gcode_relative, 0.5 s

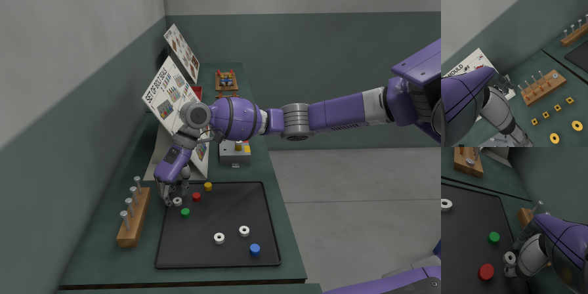R 647 -197 27, 0 0 -100, 63 78 0, 20, tips 16 23 125, 15 72 125, 7 43 74, -10 40 66. L 430 238 232, 0 0 -100, -100 0 0, 96, tips 15 12 123, 21 -106 124, 4 -106 125, -13 -107 122. Base. Camera 528 326 516, 0 -84 -54, -100 1 -1

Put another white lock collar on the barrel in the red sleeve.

T1 G91 G1 X0.5 Y0.0 Z-6.2 A0.0 B0.0 C0.0 S7.1
T1 M100 (thumb) -0.1 6.9 0.0
T1 M100 (index) -0.2 -4.8 0.1
